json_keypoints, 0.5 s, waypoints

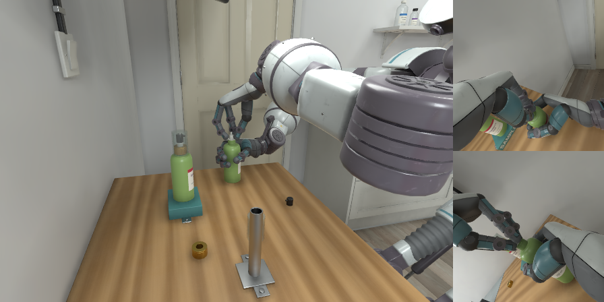R 682 -197 88, 34 94 -5, 94 -34 -4, 12, tips 21 42 152, 30 79 154, 6 69 154. L 669 -232 161, 6 -3 -100, -87 50 -7, 2, tips 20 -47 153, 32 -59 154, 9 -79 155. Camera 818 545 390, -15 -93 -34, -99 16 -1
{"right": {"points": [641.2, -309.6, 94.3, 667.0, -191.4, 88.9, 696.9, -202.3, 87.5], "thumb": [21.1, 41.8, 151.5], "index": [29.8, 79.2, 153.6], "middle": [5.8, 68.9, 153.6]}, "left": {"points": [661.6, -227.6, 280.3, 659.8, -226.1, 159.8, 678.8, -237.0, 161.4], "thumb": [19.9, -46.7, 152.7], "index": [32.4, -59.1, 153.8], "middle": [9.2, -79.1, 155.2]}}

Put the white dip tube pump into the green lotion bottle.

{"right": {"points": [641.2, -310.2, 94.0, 672.9, -194.2, 88.4, 691.7, -201.1, 87.5], "thumb": [21.0, 48.2, 150.0], "index": [29.7, 75.3, 152.7], "middle": [6.0, 65.9, 152.5]}, "left": {"points": [664.2, -227.8, 276.7, 644.8, -215.8, 154.8, 698.7, -246.6, 159.1], "thumb": [21.4, -29.2, 152.8], "index": [33.7, -95.7, 151.3], "middle": [9.2, -92.7, 154.2]}}
